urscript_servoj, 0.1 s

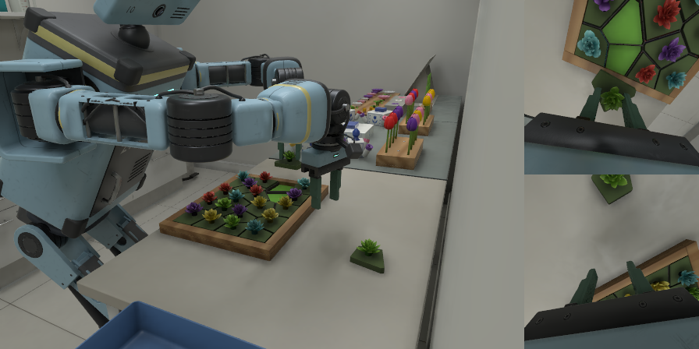R joints 119 18 -92 77 89 -87 96, 578 -77 80, -1 0 -100, -60 -80 0, 53. L joints 119 43 -89 113 -91 90 -25, 466 174 101, 0 0 -100, -99 10 0, 37. Torso joints 363. Base. Camera 605 -858 432, -20 92 -35, 98 20 -4
servoj([2.0687, 0.3120, -1.6040, 1.3473, 1.5591, -1.5269, 1.6743]) # right
rq_move(132) # right
servoj([2.0761, 0.7418, -1.5605, 1.9767, -1.5834, 1.5726, -0.4361]) # left
rq_move(169) # left
set_torso([0.363])
set_base([0.000, 0.000, 0.0000])

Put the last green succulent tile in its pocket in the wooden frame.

servoj([2.0657, 0.3447, -1.6045, 1.2352, 1.5614, -1.5251, 1.2157]) # right
servoj([2.0726, 0.6471, -1.5601, 1.9612, -1.5871, 1.5722, 0.0268]) # left
rq_move(174) # left
set_torso([0.364])
